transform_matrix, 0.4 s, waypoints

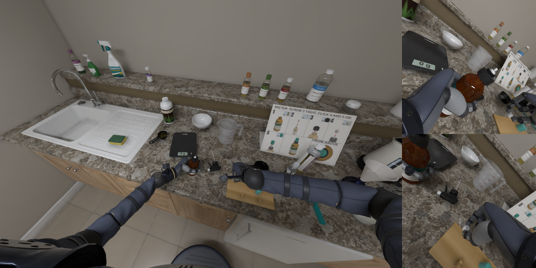R 477 -115 979, 0 0 -100, 99 16 0, 3, tips 15 33 124, 16 58 125, 6 44 67, -10 40 59, -21 40 53. L 521 74 978, 10 -96 -26, -99 -11 2, 19, tips 15 -21 123, 21 -59 125, 4 -52 124, -12 -60 121, -27 -74 109. Base. Head 8 45. Camera 130 11 1617, 70 10 -71, 14 -99 0
right matrix: -0.156 0.988 0.001 0.477 0.988 0.156 -0.002 -0.115 -0.002 0.001 -1.000 0.979; gripper: 0.003; thumb: 0.015 0.033 0.124; index: 0.016 0.058 0.125; middle: 0.006 0.044 0.067; ring: -0.010 0.040 0.059; little: -0.021 0.040 0.053
left matrix: 0.049 -0.993 0.104 0.521 -0.252 -0.113 -0.961 0.074 0.967 0.021 -0.256 0.978; gripper: 0.019; thumb: 0.015 -0.021 0.123; index: 0.021 -0.059 0.125; middle: 0.004 -0.052 0.124; ring: -0.012 -0.060 0.121; little: -0.027 -0.074 0.109
base: 0.000 0.000 0.000
head: 0.138 0.784

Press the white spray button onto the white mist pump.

right matrix: -0.429 0.903 0.003 0.487 0.903 0.429 0.000 -0.042 -0.001 0.003 -1.000 1.029; gripper: 0.000; thumb: 0.016 0.044 0.120; index: 0.017 0.049 0.122; middle: 0.007 0.044 0.064; ring: -0.010 0.041 0.057; little: -0.021 0.041 0.051
left matrix: 0.050 -0.993 0.103 0.520 -0.258 -0.113 -0.960 0.075 0.965 0.022 -0.262 0.975; gripper: 0.004; thumb: 0.016 -0.032 0.123; index: 0.020 -0.051 0.123; middle: 0.004 -0.051 0.123; ring: -0.012 -0.060 0.120; little: -0.028 -0.074 0.109
head: 0.136 0.784
